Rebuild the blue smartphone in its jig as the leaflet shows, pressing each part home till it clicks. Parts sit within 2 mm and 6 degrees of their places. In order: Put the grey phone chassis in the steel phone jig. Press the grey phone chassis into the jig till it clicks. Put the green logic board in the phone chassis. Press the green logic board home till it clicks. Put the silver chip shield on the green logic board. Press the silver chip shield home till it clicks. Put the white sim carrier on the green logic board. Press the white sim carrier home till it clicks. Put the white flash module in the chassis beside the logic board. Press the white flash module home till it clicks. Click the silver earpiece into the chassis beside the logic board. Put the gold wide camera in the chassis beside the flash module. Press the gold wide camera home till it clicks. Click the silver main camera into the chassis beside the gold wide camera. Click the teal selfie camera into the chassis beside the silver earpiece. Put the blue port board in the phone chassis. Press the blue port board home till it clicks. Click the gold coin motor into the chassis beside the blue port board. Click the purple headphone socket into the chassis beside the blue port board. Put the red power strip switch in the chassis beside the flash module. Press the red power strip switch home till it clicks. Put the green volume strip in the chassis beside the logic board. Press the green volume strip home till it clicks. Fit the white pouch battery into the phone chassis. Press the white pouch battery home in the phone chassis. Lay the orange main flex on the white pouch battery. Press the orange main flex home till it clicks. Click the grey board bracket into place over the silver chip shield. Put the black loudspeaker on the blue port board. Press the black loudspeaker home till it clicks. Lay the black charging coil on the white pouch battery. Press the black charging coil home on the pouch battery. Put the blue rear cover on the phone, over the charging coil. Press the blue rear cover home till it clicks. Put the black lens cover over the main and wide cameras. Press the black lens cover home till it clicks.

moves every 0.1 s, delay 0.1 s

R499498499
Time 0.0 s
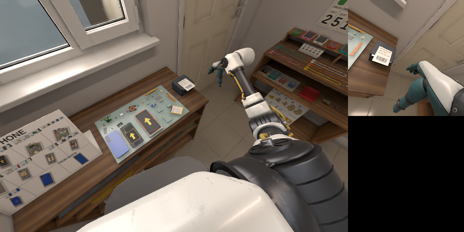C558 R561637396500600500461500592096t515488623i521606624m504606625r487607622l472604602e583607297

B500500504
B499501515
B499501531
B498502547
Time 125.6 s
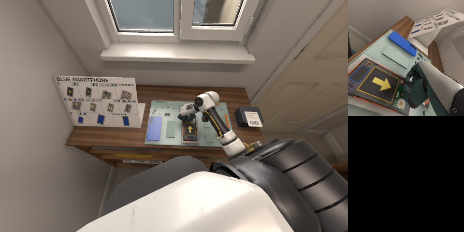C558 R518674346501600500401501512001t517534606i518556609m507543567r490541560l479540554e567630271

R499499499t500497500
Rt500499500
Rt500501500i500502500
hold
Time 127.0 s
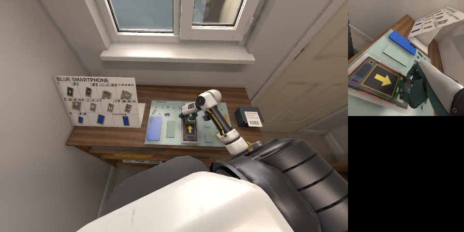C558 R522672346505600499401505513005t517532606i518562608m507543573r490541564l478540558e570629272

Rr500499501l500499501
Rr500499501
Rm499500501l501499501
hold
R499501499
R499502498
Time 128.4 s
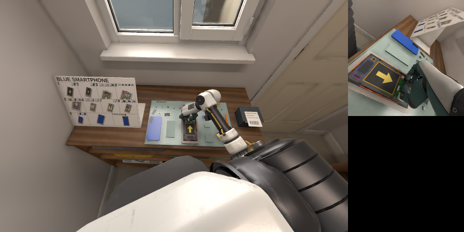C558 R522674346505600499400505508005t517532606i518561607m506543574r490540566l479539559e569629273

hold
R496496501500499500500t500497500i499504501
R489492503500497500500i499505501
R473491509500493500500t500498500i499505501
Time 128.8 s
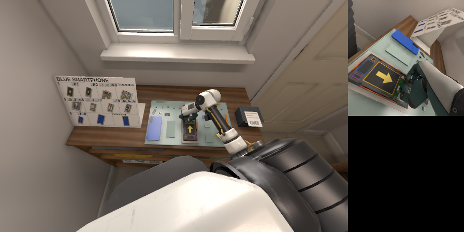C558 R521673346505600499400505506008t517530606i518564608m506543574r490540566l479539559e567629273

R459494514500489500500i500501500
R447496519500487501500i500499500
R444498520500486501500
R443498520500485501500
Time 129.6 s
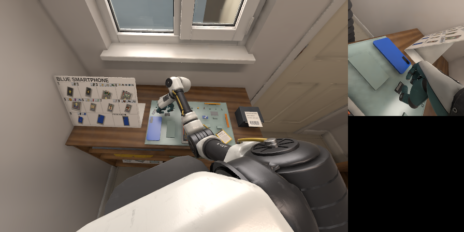C558 R483673360503600499404502472009t517530606i518565608m506543574r490540566l479539559e524624294

R475514507501494501500
R489514502
R495507501
hold
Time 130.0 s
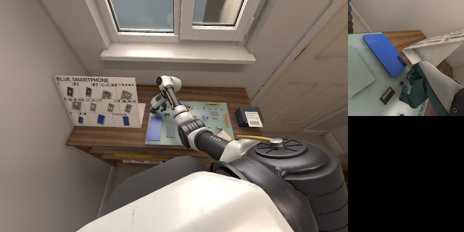C558 R477678362502600500406502467009t517530606i517565608m506543574r490540566l479539559e518619298

hold
R500498499500499500500
hold
R500498499500500500500
hold
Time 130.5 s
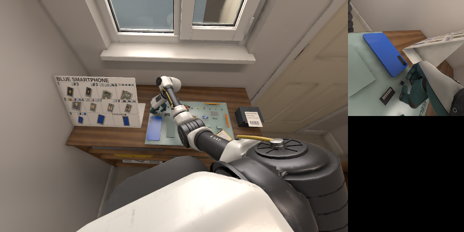C558 R477678362502600500406502466009t517530606i517565608m506543574r490540566l479539559e518619298

hold
R501500497
R502502495501501500500
R502504495
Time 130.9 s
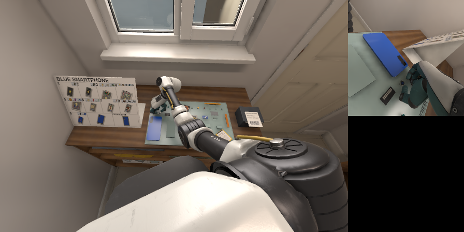C558 R477679362502600500406502467009t517530606i517565608m506543574r490540566l479539559e519620297

R502505496
hold
R500501498
hold
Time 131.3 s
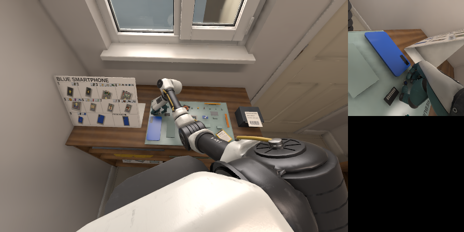C558 R478680361502600501405502468009t517530606i517565608m506543574r490540566l479539559e519621297

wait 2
Rt500505500i501495500
hold
Ri500495500
Ri500495500
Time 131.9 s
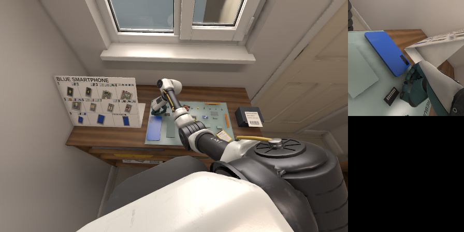C558 R478680361502600501405502468003t517534606i518560608m506543574r490540566l479539559e519621296

Ri500495500
Rt500497500i500499499
R500499499t501500499i501498498m500500498r500500498l500500499
Rm500500497r500500497l500500497
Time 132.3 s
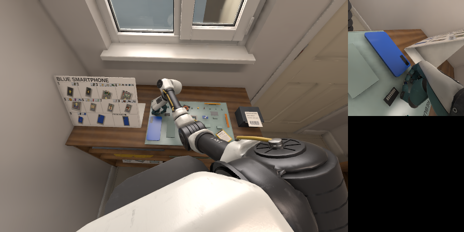C558 R478680361502600501405502468003t517533606i518558608m506543574r490540565l479539559e519621296

Rt500503499i500497499m500500497
Rm501500497r500500497l500500497
R500497499m500500497l500501498
R500496499m500500497r499501498
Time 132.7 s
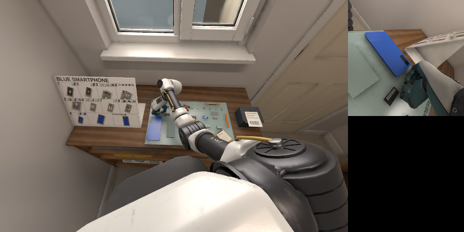C558 R478680361502600501405502468002t518533606i518558608m506543570r491540562l479539556e519621297

R500494499m500501498l500501499
R499492499
R499491499
R499493499
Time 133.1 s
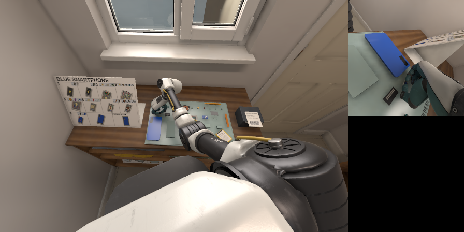C558 R478678361502600501405502468003t518533607i518558608m506544568r490541561l478540555e519621296

hold
hold
hold
R502490498500501500500
R507483497500502500500
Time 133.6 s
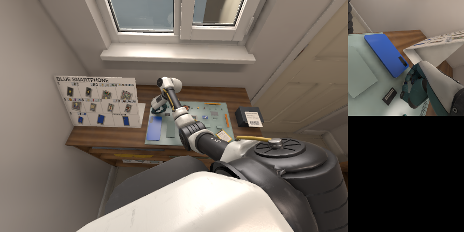C558 R478677361502600500405502468003t518533607i518558608m506544568r490541561l478540555e519621296

R519479494500506500500
R531481490500510500500
R543486487500513500500
R548493486500515500500
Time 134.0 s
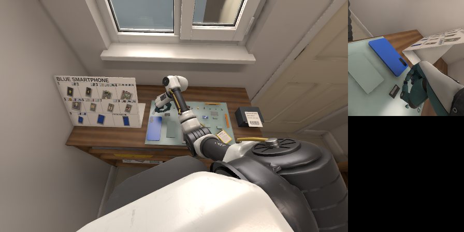C558 R488670358502600501402502479003t518533606i518558608m506544568r490541561l478540555e529627290

R551498485499516500500
R550499485499516500500
R549500486500515500500
R546501487500514500500
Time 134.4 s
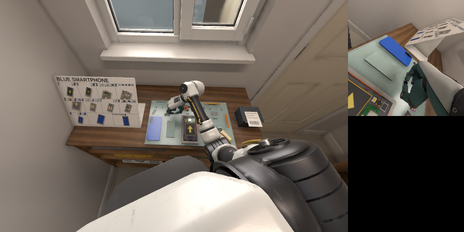C558 R507670353502600500400502499003t518533606i518558608m506544568r490541561l478540555e551631281

R537504489500511500500
R526506491500508501500
R514506495500505500500
R506504498
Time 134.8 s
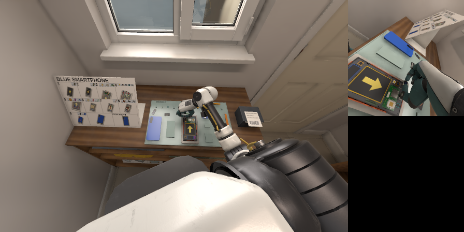C558 R518672350501600500401501511003t518533606i518558608m506544568r490541561l478540555e565629275

hold
hold
hold
R500500500
R499502500
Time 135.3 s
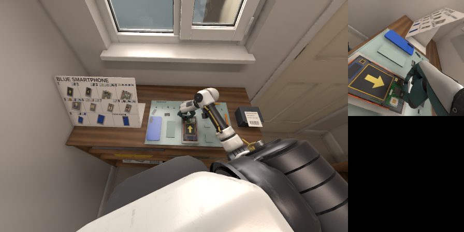C558 R519673350502600500401502512003t518533606i518558608m506544568r490541561l478540555e566629275

R499502500
R499502500
hold
R499500499
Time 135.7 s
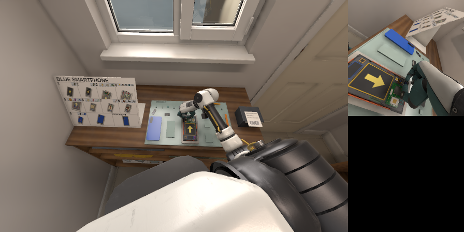C558 R519674350502600500401502511003t518533606i518558608m506544568r490541561l478540555e565630275

hold
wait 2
Rt500501499r500500499
Ri500499500r500500499
Rt500499500i500501500r500500501
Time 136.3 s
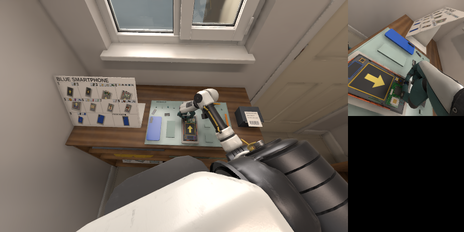C558 R518674350502600500401502511003t518533606i518558608m506544568r490541560l478540555e565630275

Rt500496500i500503500r500500501
Ri500504500
Rt500499500i499504500m500500502r500500502l500500502
Rm500500503
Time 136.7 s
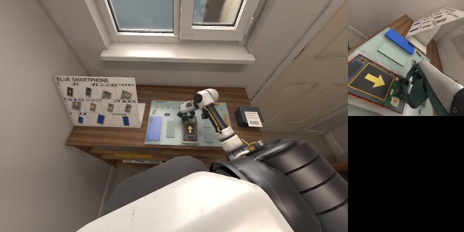C558 R518674350502600500401502511008t517530606i518561608m506544568r490541561l478540555e565630275

R500498500
R501498499l501499501
R501496499r500500501
R501493499m500500502r500500502l500500501
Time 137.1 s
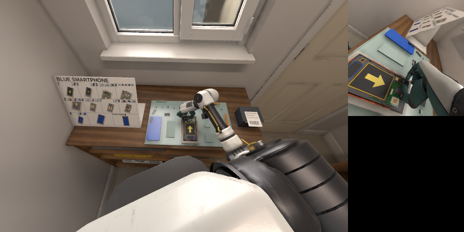C558 R519674350502600500401502511008t517531606i518563608m506544570r490541563l478540557e566630275

R504492499500500499500l500500502
R508494499499500498500m500500502r500500502
R509497498499500497500m500500502
R508498499
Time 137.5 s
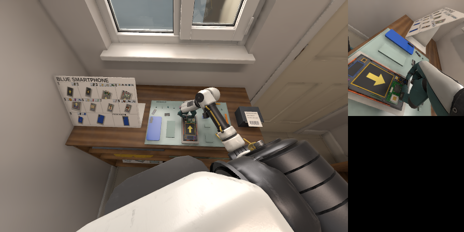C558 R521672350503600499401503511007t518531606i518563608m507544572r490541565l478540559e568628275

R504498499500500498500
hold
R499499499
hold
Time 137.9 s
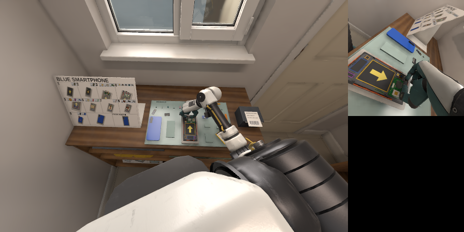C558 R523672350505600499401505511007t518531606i518563608m507544574r490541565l478540559e569628275

hold
R499501499
R499503499
R499503499
R500502499
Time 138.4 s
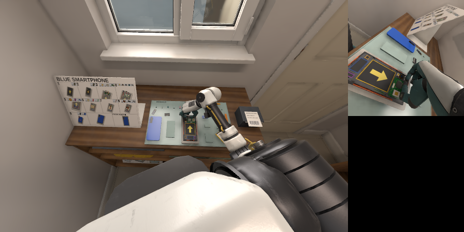C558 R523673350505600499401505511007t518531606i518563608m507544574r490541565l478540559e568628275

R500502499
hold
hold
hold
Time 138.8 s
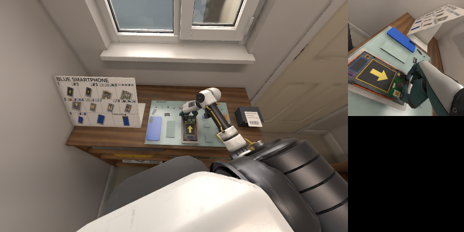C558 R523674350505600499401505511007t518531606i518563607m507544574r490541565l478540559e568628275

R498496501t500502499i500499500
R493491504t501505498i501496499m500500499r500500499l501500499
R482490513501499501500t501508497i501493497m500500497r500500497l501500497
R471493521t501509496i502492496
R463496528500499502500t499497502i499502502m500500502r500500502l500500502
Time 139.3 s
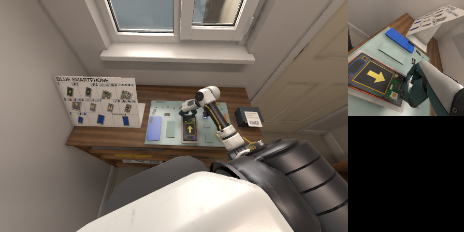C558 R519671353504600500401504511000t518537604i519558605m507544572r490541564l479540557e561629279

R460498530500499502500m500500502r500500502l500499502
R460498531m500500502r500500502l500500502
R460499530501499502500m500500501r500500501l500500501
R461500529
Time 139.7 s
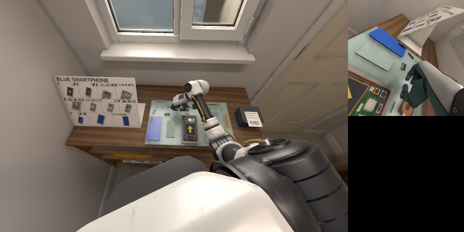C558 R504671364502600499400502510004t517533606i518561608m507544573r490540565l479539559e543628289

R464503526501499502500
R473507520
R482510513501500501500
R491509506
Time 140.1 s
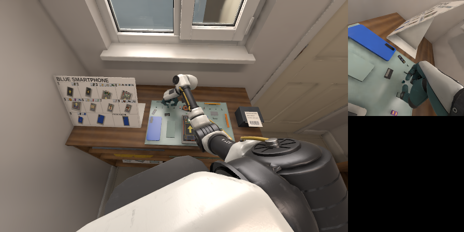C558 R493674373500600499400500509005t517533607i518561608m507544574r490540566l478539560e532622298

R496505502
hold
hold
hold
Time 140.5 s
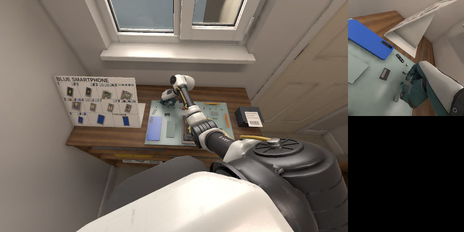C558 R491676375499600500400499509005t517533607i518561608m507544574r490540566l478539560e531622298

R499500496
R499502494
R500504494
R500504496
R500503498
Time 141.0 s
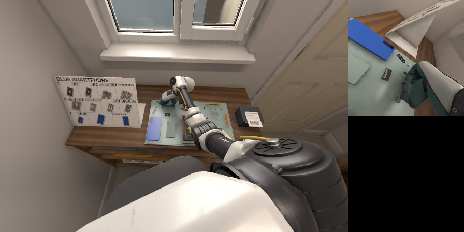C558 R491678373499600500400499509005t517533607i518561608m507544574r490540566l478539560e531623297

hold
R499500499
hold
hold
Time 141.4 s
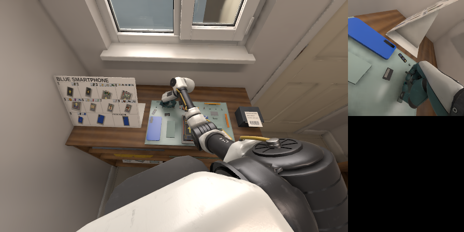C558 R491679373499600500400499509005t517533607i518561608m507544574r490540566l478539560e531623297

hold
Rt501505500i501495500
hold
Rt500504500i501494500
Ri501494500
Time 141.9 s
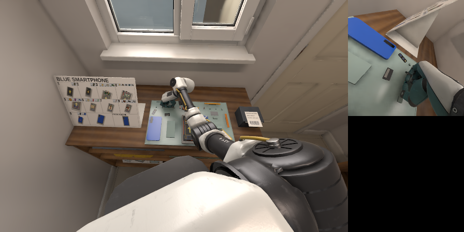C558 R491679373499600500400499509000t518537607i519556608m507544574r490540566l478539560e531623297

Rt500497499i500499499
Rt500500498i500498498m500500499r500500499l501500499
Rm500500497r500500497l501500497
R500497499t500502499i500497499
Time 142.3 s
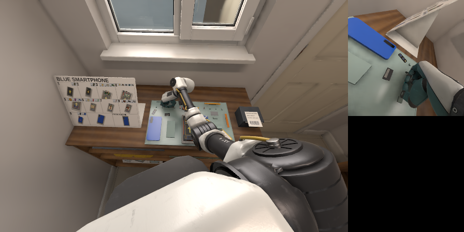C558 R491679373499600500400499509000t518535606i519555607m507544573r490540565l479539558e531623297

R500496499m500500497r500500497
R500495499m500500497r500500497l500500498
R500493498t500503499m500500497
R499490499m500500497r500501498l500501498
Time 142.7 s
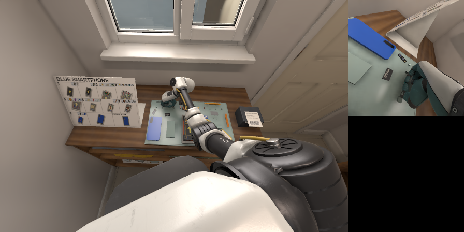C558 R491678373499600500400499509000t517535606i519554608m507544569r490540561l479539556e531623297

R499491499
R499494499
hold
R500498499
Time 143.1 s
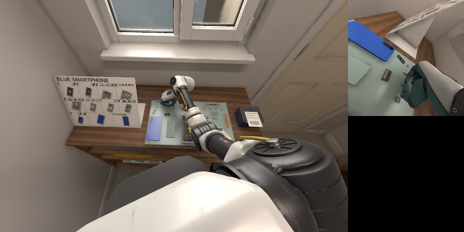C558 R491676373499600500400499509000t517535606i519554608m507544567r490541560l479540554e531623297

hold
R501497499
R503491497
R508485494
R520483487
R532486480
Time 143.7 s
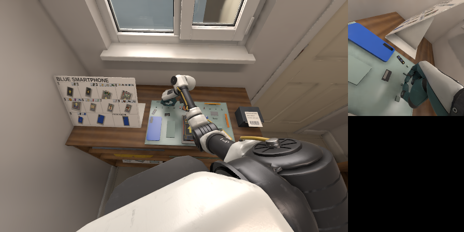C558 R493672372499600500400499509000t517535606i519554608m507544567r490541560l479540554e535625295

R541491475
R544496473500501501500
R546499472
R546499472
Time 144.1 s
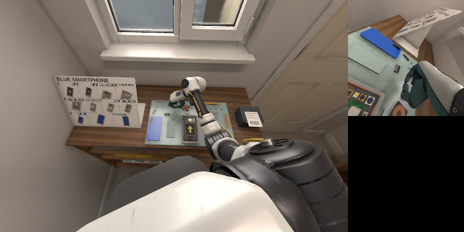C558 R508670363499600501400499510000t517535606i519554608m507544567r490541560l479540554e554628286

R545499473
R542501475
R534504479
R524507484
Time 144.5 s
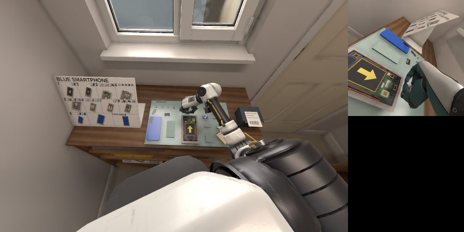C558 R524670354499600501401499510000t517535606i519554608m507544567r490541560l479540554e575624278

R513506491
R506504496
hold
hold
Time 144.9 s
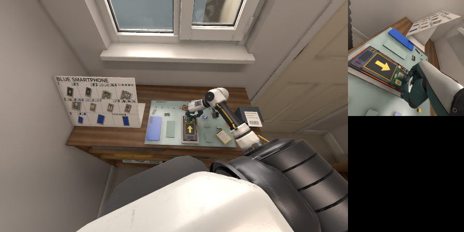C558 R529673351498600500401498510000t517535606i519554608m507544567r490541560l479540554e579623276

hold
R499500500500501499500
R499502500
R498502500499501499500
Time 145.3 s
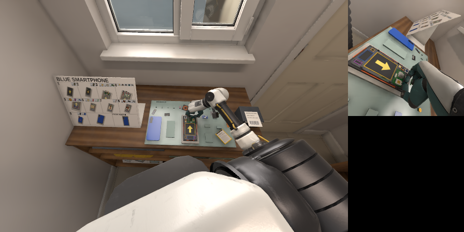C558 R530673351499600500401499511000t517535606i519554608m507544567r490541560l479540554e579623275

R498501500
R499500500
R500500499
hold
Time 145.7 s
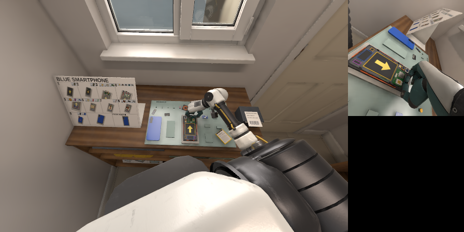C558 R529674351499600499401500511000t517535606i519554608m507544567r490541560l479540554e578624276

hold
hold
Rt500501500i500498499
Rt500501500i500499500
Rt500498500i500502500
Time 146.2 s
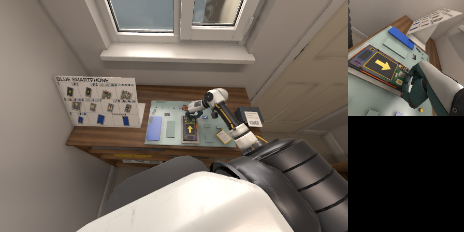C558 R529674351500600499401500511000t517535606i519554608m507544567r490541560l479540554e578624276

Rt500497500i500504500
hold
R499499500t500501500
Rt500501500
R500498500i499501501
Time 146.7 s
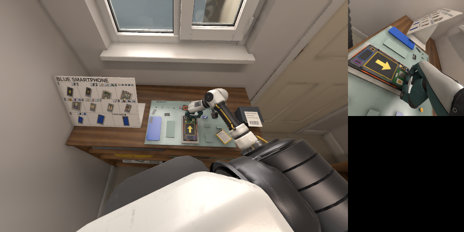C558 R530674351500600499401500511002t517534606i519557607m507544567r490541560l479540554e578624276

R501497499
R501495499i499501501
R502494500i499503500m500500501r500500501l500500501
R505494501i500502500m500500502r500500502l500499502
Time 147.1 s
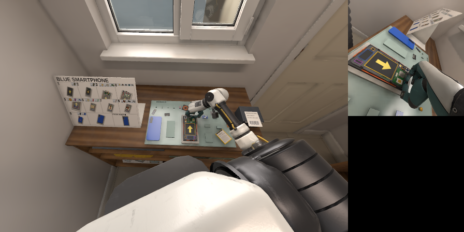C558 R530673351500600500401500511002t517534606i518558608m507544567r490541560l479540554e579623276

R507496501500500499500m500501504r500499504l500498503
R507498501m500500502l501499503
R504499501m499500505r500499503l500500502
R502499500l500500502
